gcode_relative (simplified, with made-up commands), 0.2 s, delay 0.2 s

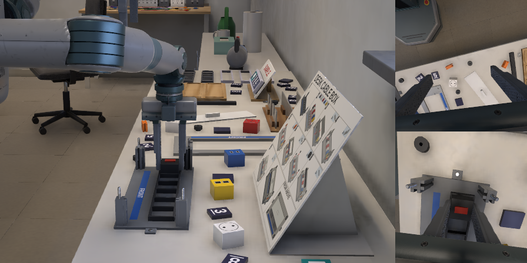R 573 -3 32, 0 0 -100, 99 11 0, 44. L 366 463 328, 0 0 -100, 0 100 0, 128. Base. Camera 819 -1407 533, -12 95 -28, 99 13 0

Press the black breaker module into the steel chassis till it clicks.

T1 G91 G1 X-0.2 Y0.1 Z-1.4 A-0.2 B0.1 C-0.1 S58.9
T2 G91 G1 X-0.4 Y0.1 Z0.1
